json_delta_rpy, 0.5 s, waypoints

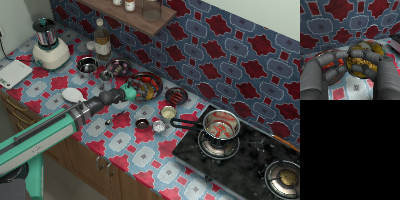R 420 -650 972, 46 -81 -37, -87 -49 0, 2, tips 18 -10 130, 18 9 130, -18 10 131, -18 -9 131. Camera -875 -470 2481, 62 -10 -78, -16 -99 0

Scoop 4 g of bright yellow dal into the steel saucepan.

{"arm": {"position": {"x": -0.5, "y": 0.6, "z": 32.2}, "rotation": {"roll": -6.7, "pitch": -4.0, "yaw": 0.2}, "grip": 0.00, "thumb": {"thumb_x": 0.8, "thumb_y": 5.5, "thumb_z": -3.7}, "index": {"index_x": 0.0, "index_y": -10.4, "index_z": -6.0}, "middle": {"middle_x": 0.0, "middle_y": -14.0, "middle_z": -10.0}, "ring": {"ring_x": 0.0, "ring_y": 12.1, "ring_z": -6.9}}}
